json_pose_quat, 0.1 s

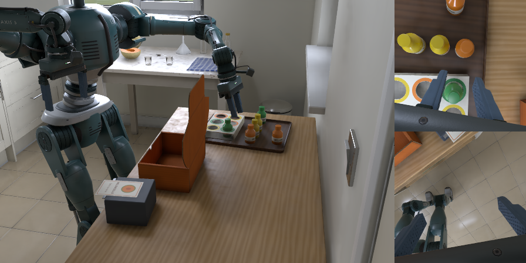R 335 -357 1139, 0 0 -100, 0 -100 0, 110. L 569 200 962, 30 2 -95, 7 -100 0, 40. Base. Camera 1224 -1067 1536, -50 76 -42, 84 54 -1
{"right": {"position": [0.335, -0.357, 1.139], "rotation": [0.000, 1.000, 0.000, 0.000], "gripper": 0.110}, "left": {"position": [0.569, 0.200, 0.962], "rotation": [0.004, -0.987, -0.036, -0.153], "gripper": 0.040}, "base": [0.000, 0.000, 0.000]}

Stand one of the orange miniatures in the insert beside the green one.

{"right": {"position": [0.336, -0.357, 1.139]}, "left": {"position": [0.619, 0.204, 0.962], "rotation": [0.000, -0.992, -0.037, -0.118]}}
